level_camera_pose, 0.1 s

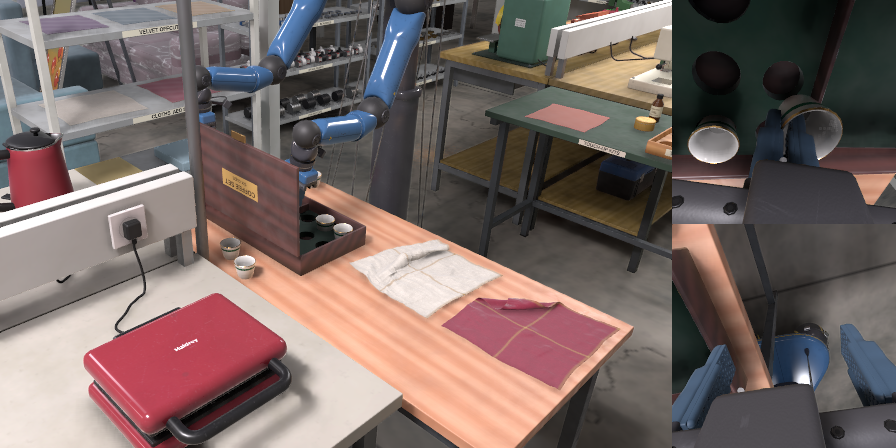R -394 766 1879, 0 100 0, -66 0 75, 94. L -88 819 1625, -14 98 16, -69 -21 69, 8. Base. Camera 927, 2 48 88, 100 -3 0
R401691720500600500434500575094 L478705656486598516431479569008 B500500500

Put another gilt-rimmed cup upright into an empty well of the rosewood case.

R402691720 L477706653486598515431480569000
